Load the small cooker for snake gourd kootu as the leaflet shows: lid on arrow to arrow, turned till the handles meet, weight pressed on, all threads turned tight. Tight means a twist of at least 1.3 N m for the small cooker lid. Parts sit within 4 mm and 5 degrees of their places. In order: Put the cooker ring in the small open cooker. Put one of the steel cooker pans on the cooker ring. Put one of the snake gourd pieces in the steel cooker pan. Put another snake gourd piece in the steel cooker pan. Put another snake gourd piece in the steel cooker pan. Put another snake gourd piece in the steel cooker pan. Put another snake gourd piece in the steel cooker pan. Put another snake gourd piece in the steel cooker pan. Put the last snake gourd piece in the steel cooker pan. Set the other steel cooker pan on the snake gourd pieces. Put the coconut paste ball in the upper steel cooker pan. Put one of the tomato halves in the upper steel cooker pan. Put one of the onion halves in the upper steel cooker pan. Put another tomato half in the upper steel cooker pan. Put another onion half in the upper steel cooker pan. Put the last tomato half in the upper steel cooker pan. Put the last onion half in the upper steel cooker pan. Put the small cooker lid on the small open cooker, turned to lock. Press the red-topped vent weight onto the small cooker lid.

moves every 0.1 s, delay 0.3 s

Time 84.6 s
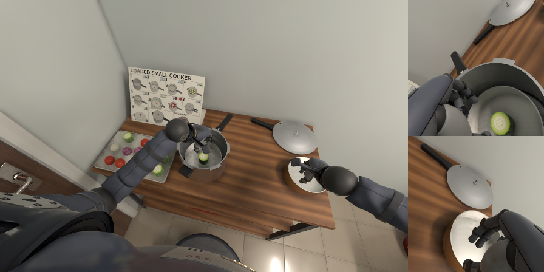C553 R594648313499600500551500586026t515527625i524568625m507567626r490540566l479539559e630577230 L496641346500600501435501424033t515486624i515420625m506456574r490460566l479461559e421623283

L451514520502489503500
L453519519502490503500
L453520519502490504500
L453521519502490504500
L453521520502490504500
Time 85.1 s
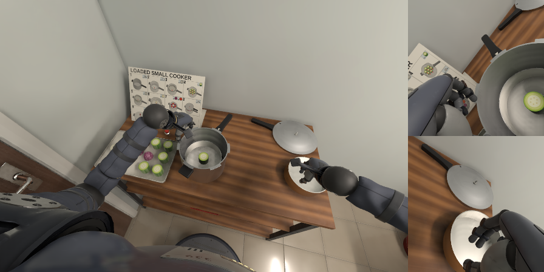C553 R594648313499600500551500586026t515527625i524568625m507567626r490540566l479539559e630577230 L473635355494600504449500414038t515490624i515417625m506456574r490460566l479461559e409618281

L454520520502490504500
L455519519501490504500
L460520516501491503500
L470520512501493502500
L481519508501496502500
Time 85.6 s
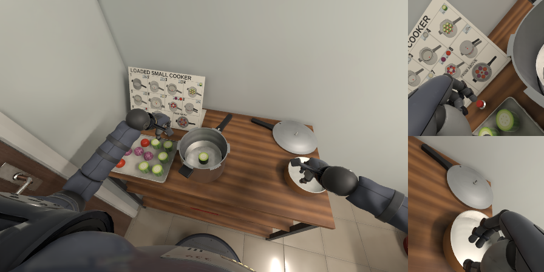C553 R594648313499600500551500586026t515527625i524568625m507567626r490540566l479539559e630577230 L447646366487599505466500406038t515490624i515417625m506456574r490460566l479461559e401616277

L492515503
L499510500
hold
hold
L500500500
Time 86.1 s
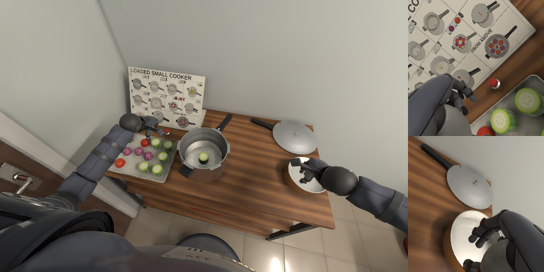C553 R594648313499600500551500586026t515527625i524568625m507567626r490540566l479539559e630577230 L436655371483598505474500403038t515490624i515417625m506456574r490460566l479461559e400616275

hold
L500502500
L500506500
L500514499
L499522499500499500500
L499526499
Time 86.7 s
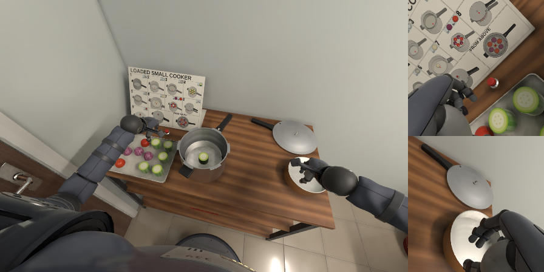C553 R594648313499600500551500586026t515527625i524568625m507567626r490540566l479539559e630577230 L436656371483598505474500403038t515490624i515417625m506456574r490460566l479461559e400616275

L499524499
L500519500
L500514500
L500508500
hold
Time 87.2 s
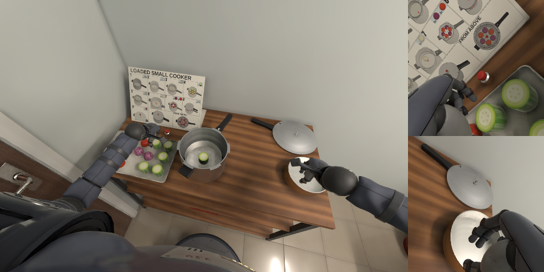C553 R594648313499600500551500586026t515527625i524568625m507567626r490540566l479539559e630577230 L435668371483598504475500403038t515490624i515417625m506456574r490460566l479461559e404619273

hold
Lt500495500i500503500
Lt500494500i500505500
Lt500494500i500505500
Lt500496500i500505500
Lt500497500i500505500
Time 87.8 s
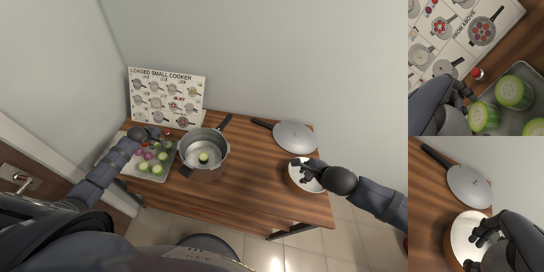C553 R594648313499600500551500586026t515527625i524568625m507567626r490540566l479539559e630577230 L435671371483598505475500403037t515489624i515417625m506456574r490460566l479461559e404619272

Lt500497500i500505500
Lt500499500i500501500
Lt501495499i501505499m500500499r500500499l500500499
Lt501490499i501509499m500500497r500500497l501500497
Lt501489498i501511498
Lt501488498i501512498m500500497r500500497
Lm500500497r500500497l501500498
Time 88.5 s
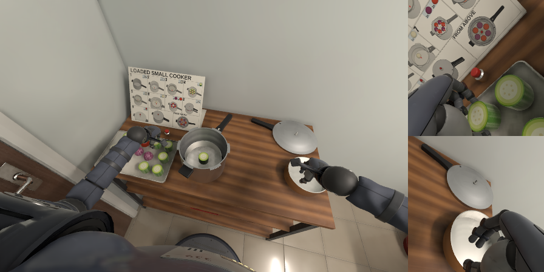C553 R594648313499600500551500586026t515527625i524568625m507567626r490540566l479539559e630577230 L435671371483598505475500403027t515483624i515424625m506456574r490460566l478461559e404619272

Lm500500497l500500498
Lm500500497r500500497l500500498
Lm500500497r500500497l500500498
hold
Lm500500497r500499497l500499498
L500499500
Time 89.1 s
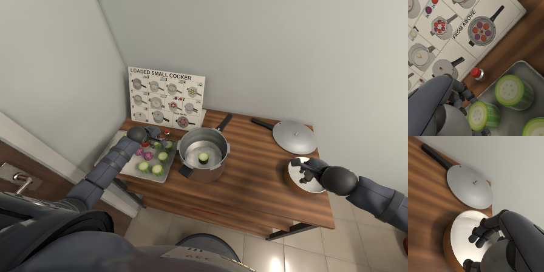C553 R594648313499600500551500586026t515527625i524568625m507567626r490540566l479539559e630577230 L435671371483598505475500403025t515481624i515426625m506456568r490460560l479461554e404619272

L500494500
L500486500m500499498r499499499l500499499
L500472500
L501459499
L504450498r500499499l500499499
L509447495
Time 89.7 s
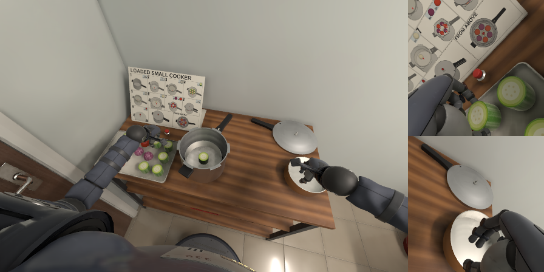C553 R594648313499600500551501586026t515527625i524568625m507567626r490540566l479539559e630577230 L435669371483598505475500403025t515481624i515426625m506456564r490459557l479460552e403619273

L518449491
L526455487499499500500
L536464483500498500500
L543474479500498500500
L548484476499498500500
